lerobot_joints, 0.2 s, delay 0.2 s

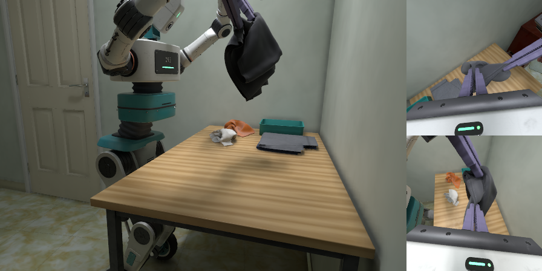R joints 110 39 -60 77 -60 94 -21, 487 -107 1293, 17 69 -71, 97 -24 0, 4. L joints 128 16 -72 75 93 -95 42, 513 3 1330, 58 -27 -77, -41 -91 0, 8. Torso joints 341. Base. Camera 758 -1074 1120, -37 90 -22, 92 38 2
{"right_j1.pos": 110.4, "right_j2.pos": 38.9, "right_j3.pos": -59.8, "right_j4.pos": 76.8, "right_j5.pos": -60.1, "right_j6.pos": 93.8, "right_j7.pos": -20.9, "right_grip.pos": 3, "left_j1.pos": 127.7, "left_j2.pos": 15.6, "left_j3.pos": -71.6, "left_j4.pos": 75.2, "left_j5.pos": 93.4, "left_j6.pos": -94.7, "left_j7.pos": 41.7, "left_grip.pos": 6, "t1.pos": 340.9, "forward.pos": 0.0, "left.pos": 0.0, "turn_left.pos": 0.0}

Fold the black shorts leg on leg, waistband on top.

{"right_j1.pos": 110.4, "right_j2.pos": 39.0, "right_j3.pos": -59.7, "right_j4.pos": 76.8, "right_j5.pos": -60.0, "right_j6.pos": 93.8, "right_j7.pos": -20.9, "right_grip.pos": 4, "left_j1.pos": 127.8, "left_j2.pos": 15.7, "left_j3.pos": -71.6, "left_j4.pos": 75.4, "left_j5.pos": 93.3, "left_j6.pos": -94.7, "left_j7.pos": 41.7, "left_grip.pos": 4, "t1.pos": 341.0, "forward.pos": 0.0, "left.pos": 0.0, "turn_left.pos": 0.0}
